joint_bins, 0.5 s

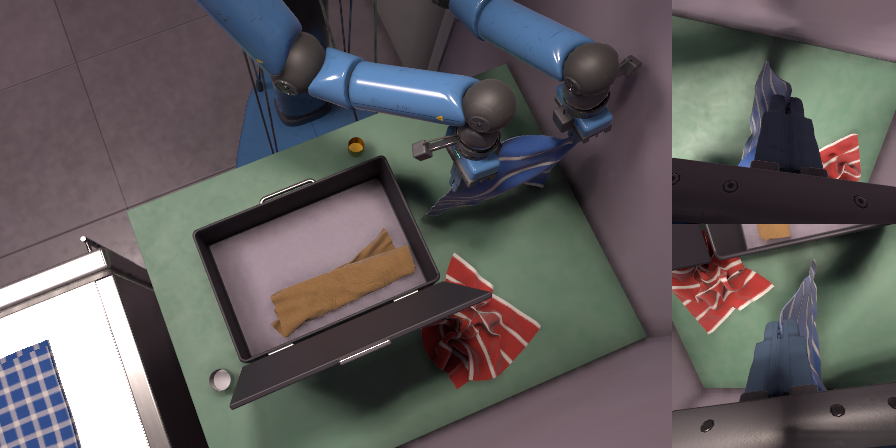R joints -46 23 91 -12 -110 -49, 459 111 287, 19 -8 -98, -98 -2 -19, 3. L joints 13 3 119 -11 -109 -106, 455 344 287, 17 23 -96, 98 1 18, 3. Torso joints 842. Base. Camera 674 -210 1339, -21 8 -97, 37 93 0

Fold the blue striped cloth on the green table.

133 128 116 133 136 126 0 127 126 119 128 139 131 0 128 128 128 128
